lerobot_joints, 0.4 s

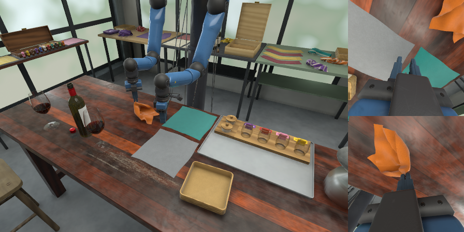R joints -19 20 89 0 -109 -31, 522 -61 100, 0 0 -100, 77 -63 0, 2. L joints -2 23 83 0 -106 -61, 571 202 93, 0 0 -100, -88 -47 0, 24. Torso joints 721. Base. Camera 1207 756 724, -64 -49 -59, -60 80 -1
{"right_j1.pos": -19.2, "right_j2.pos": 19.5, "right_j3.pos": 89.4, "right_j4.pos": 0.2, "right_j5.pos": -109.0, "right_j6.pos": -31.4, "right_grip.pos": 2, "left_j1.pos": -1.5, "left_j2.pos": 22.8, "left_j3.pos": 83.1, "left_j4.pos": 0.1, "left_j5.pos": -105.6, "left_j6.pos": -60.6, "left_grip.pos": 25, "t1.pos": 721.1, "forward.pos": 0.0, "left.pos": 0.0, "turn_left.pos": 0.0}

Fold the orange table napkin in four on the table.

{"right_j1.pos": -16.8, "right_j2.pos": 19.0, "right_j3.pos": 89.1, "right_j4.pos": 0.1, "right_j5.pos": -107.8, "right_j6.pos": -48.0, "right_grip.pos": 3, "left_j1.pos": -5.9, "left_j2.pos": 21.4, "left_j3.pos": 83.4, "left_j4.pos": 0.1, "left_j5.pos": -104.6, "left_j6.pos": -56.3, "left_grip.pos": 25, "t1.pos": 721.1, "forward.pos": 0.0, "left.pos": 0.0, "turn_left.pos": 0.0}
